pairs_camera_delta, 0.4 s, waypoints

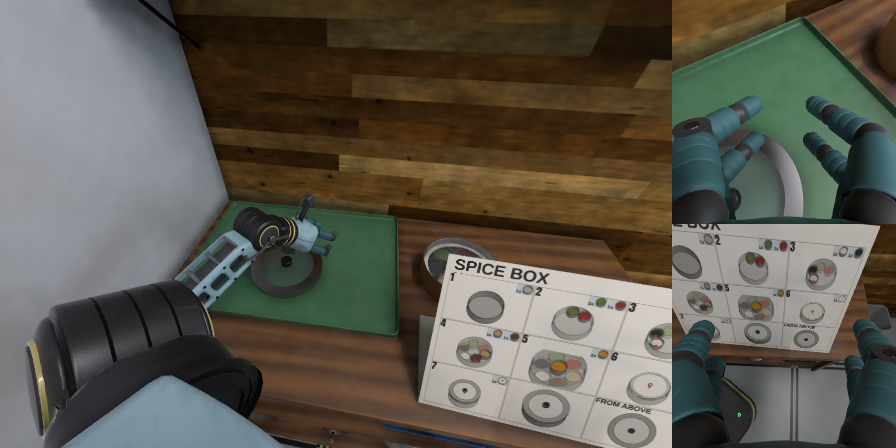R 417 217 266, 12 1 99, 99 6 -12, 112, tips 19 -66 131, 19 66 131, -19 66 131, -19 -66 131. L -33 29 734, 51 9 86, 75 44 -49, 35, tips 19 26 131, 19 -26 131, -19 -26 131, -19 26 131. Base. Head 45 42. Camera 636, 0 -74 -67

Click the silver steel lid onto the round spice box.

R: rotation rx=+0.0 ry=+0.1 rz=+0.0 ring ring_x=+0 ring_y=+0 ring_z=+0 | L: position x=-106 y=+25 z=+2 rotation rx=-0.1 ry=-8.6 rz=-7.5 grip=+1 thumb thumb_x=+0 thumb_y=+0 thumb_z=+0 index index_x=+0 index_y=+0 index_z=+0 middle middle_x=+0 middle_y=-1 middle_z=+0 ring ring_x=+0 ring_y=+0 ring_z=+0 | base forward=+0 left=+0 turn_left=+0.0
